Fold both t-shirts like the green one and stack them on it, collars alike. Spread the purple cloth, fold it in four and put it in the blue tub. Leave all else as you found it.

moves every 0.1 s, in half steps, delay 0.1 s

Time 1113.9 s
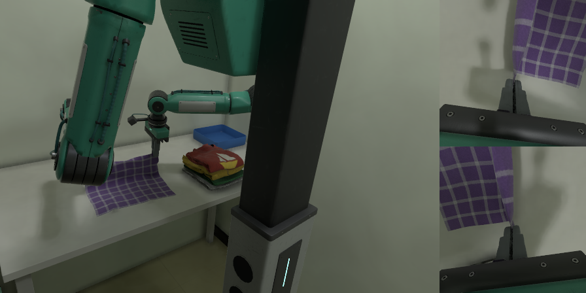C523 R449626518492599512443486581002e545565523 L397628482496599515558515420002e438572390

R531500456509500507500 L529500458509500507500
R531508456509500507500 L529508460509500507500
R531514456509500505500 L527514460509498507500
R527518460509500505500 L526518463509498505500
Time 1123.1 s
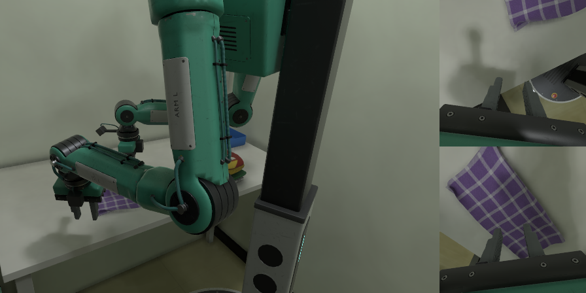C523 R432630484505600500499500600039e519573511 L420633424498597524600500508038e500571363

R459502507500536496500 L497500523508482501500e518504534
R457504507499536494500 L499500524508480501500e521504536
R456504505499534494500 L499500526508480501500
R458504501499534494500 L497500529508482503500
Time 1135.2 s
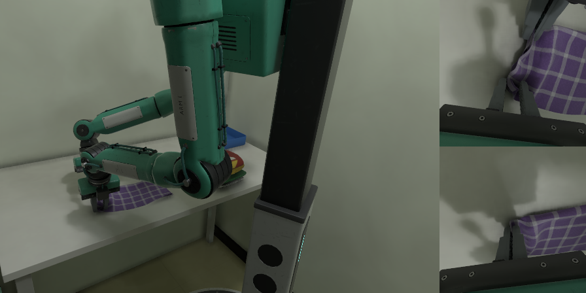C523 R406647477519594471583501556002e481558504 L416650458487596525583497555022e499574394

L506504503500500500494
L508504501
L508504501500500500494
L511504505500500500494
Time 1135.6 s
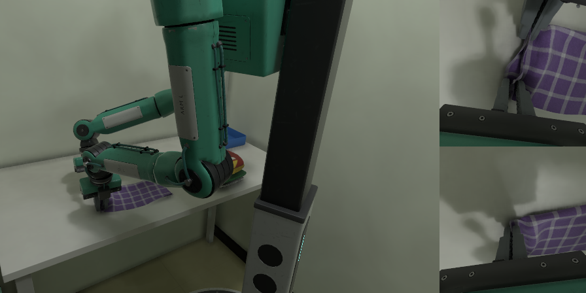C523 R406647477519594471583501556002e481558504 L417650458487596525583497556010e499574394

L511506505500500500495
L508504503498500500495
L506504501498500500495
L504506500
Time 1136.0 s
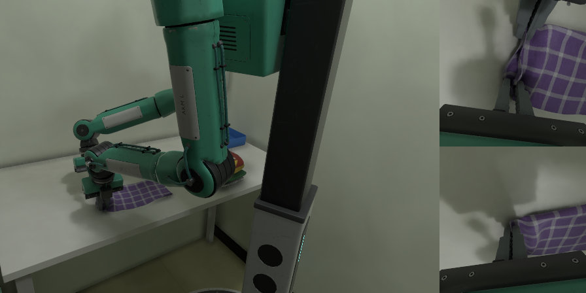C523 R406647477519594471583501556002e481558504 L418650459487596524583497556010e500574395

hold
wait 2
R502494500 L504500500500500502500
R504490501502500500500 L506494501502500504500
R506486501502500502500 L506484503502500504500
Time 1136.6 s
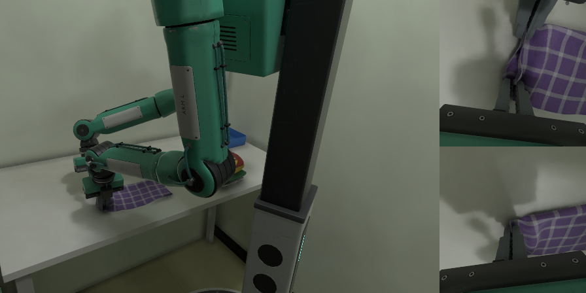C523 R406647477519594471583501556002e481558504 L418650459486596524583498556009e500574395

R506482501502500502500 L506476501503500506500
R506480503502500502500 L506472501503498508500
R506480503502500502500 L504474501503498508500
R504484501502502502500 L504480501
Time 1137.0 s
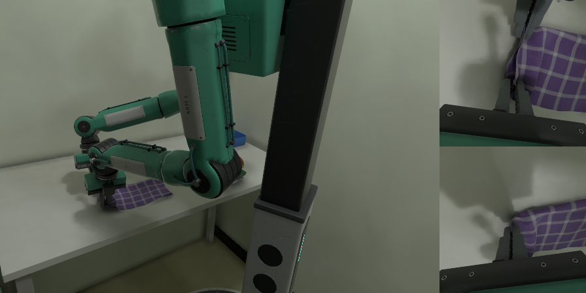C523 R407643478518595473583501556002e485560505 L419646460482595526583500556009e504573394

R502490502 L502486502502500504500
R502494500500500502500 L502492502
hold
R502498500
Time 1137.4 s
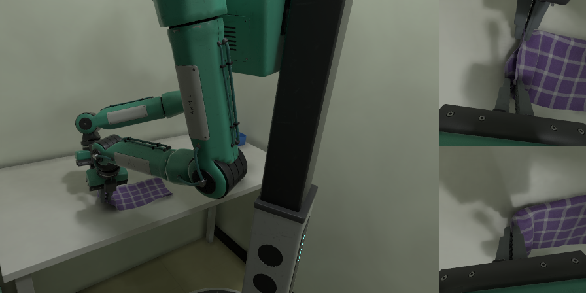C523 R407641478517595474583501556002e487561506 L420643460480594527583502556009e506573393

hold
R502496500 L502496500
R506490503 L506488503502500502500
R513480506500502502500 L513478506502500504500
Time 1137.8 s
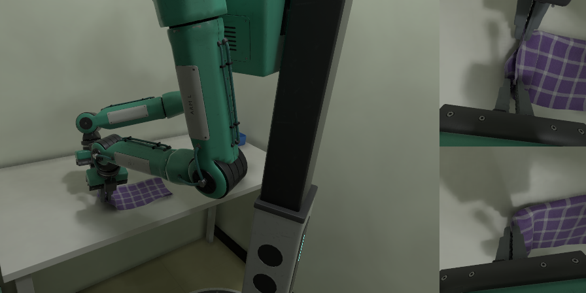C523 R408641478516595474583501556002e487561506 L420642460479594528583501556009e506573393

R520472512500504504500 L519470510503500506500e515498488
R526466517499504506500 L524464513503500508500e509498477
R530464518499504506500 L528464517501498508500e516496486
R533466520499502506500 L533466520499498506500e526492501
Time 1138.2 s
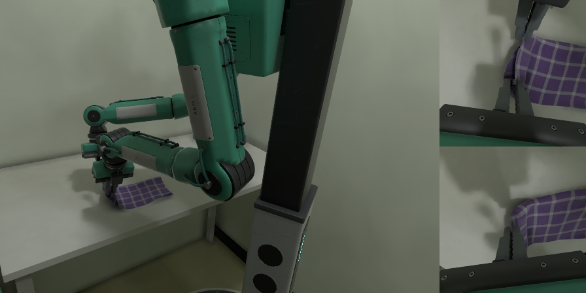C523 R413634482511596473584505553002e498566511 L425635463475592529582505557009e511572389

R537472524497502504500 L535470522499498506500e520494500
R539476525495502505500 L537474524497498506500e513496492
R542478527495502505500 L539478525497498506500e516494498
R544480527497502506500 L541480525497496506500e516494500
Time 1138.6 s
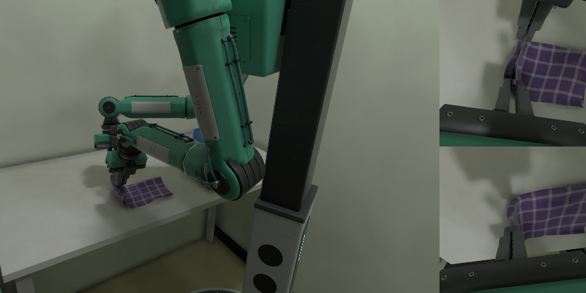C523 R421628487507595470585510552002e509570517 L432629468470591527581510558009e515570389

R546484527497502506500 L544484527497496506500e507498495
R546490527497502506500 L544490527497498506500e499502492
R544496527495502507500 L543496525497498504500e497502494
R541504525495504507500 L541504525497496504500e502498504
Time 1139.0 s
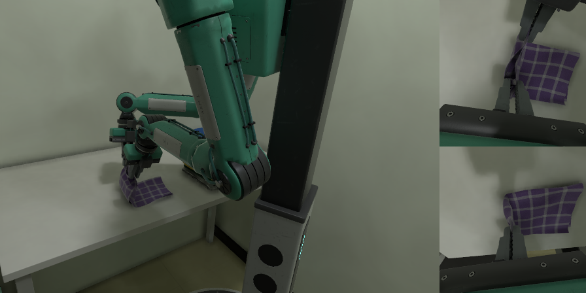C523 R430626493502594467585516550002e522572522 L442627474465591523579515560009e517570388

R541510525497504506500 L539508525497496506500e501498506
R543514525497502506500 L541512525497498506500e494502503
R539518525497502506500 L537518522497498506500e497502506
R535520520497502504500 L533520520497498504500e493502509
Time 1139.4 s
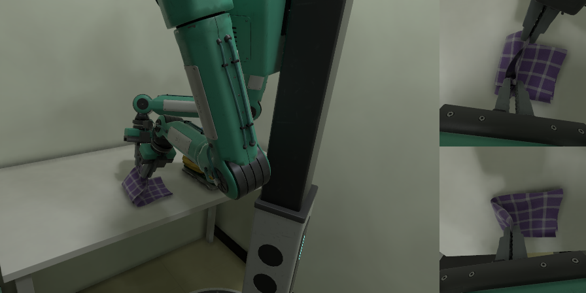C523 R438629499497593465585521548002e531572525 L449630479461590520577520561009e517570388

R528518515497502504500 L528518517497498504500e489504505
R520514512 L521514509e486504502
R513508506498500502500 L510508503e492502501
L504502500500500500500e496502500
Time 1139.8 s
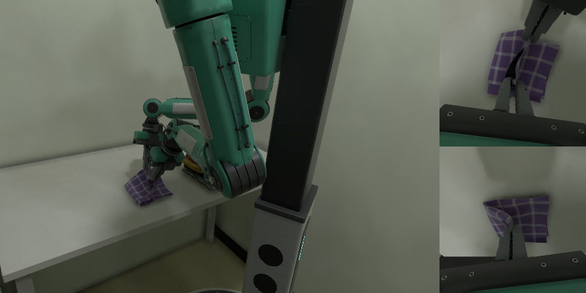C523 R443633502494593463585524547002e539572527 L454634483458589518575523561009e515570389

hold
hold
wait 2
R500498496 L500498496
R497498494 L499500494
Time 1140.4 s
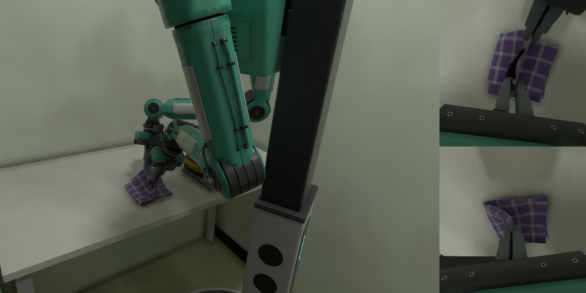C523 R443633502494592462585525547002e540572527 L454634483458589518575524561009e515571389

L500500496
hold
hold
hold
R506504501 L504502501500498502500
